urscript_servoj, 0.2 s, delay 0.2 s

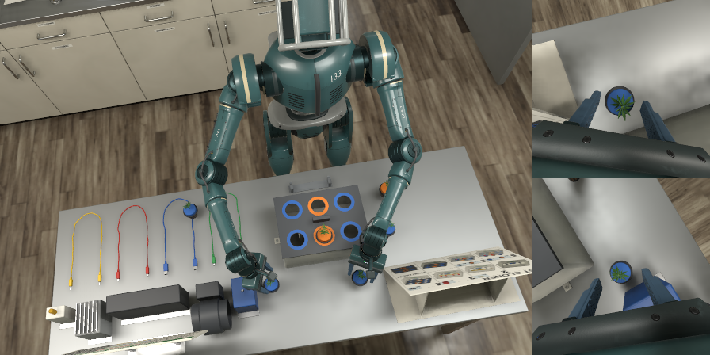R joints 62 31 -53 52 -105 81 -58, 617 -260 134, 11 32 -94, 94 -34 0, 66. L joints 62 8 -66 48 -125 65 6, 643 56 83, 30 -18 -94, -50 -87 1, 66. Torso joints 495. Base. Camera 980 -193 1617, -44 -1 -90, 15 99 -8
servoj([1.0838, 0.5443, -0.9202, 0.9127, -1.8339, 1.4156, -1.0189]) # right
rq_move(102) # right
servoj([1.0889, 0.1346, -1.1465, 0.8302, -2.1773, 1.1344, 0.1065]) # left
rq_move(103) # left
set_torso([0.495])
set_base([0.000, 0.000, 0.0000])

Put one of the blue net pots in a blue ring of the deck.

servoj([1.0666, 0.1090, -1.1543, 0.7624, -2.1803, 1.0775, 0.0765]) # left
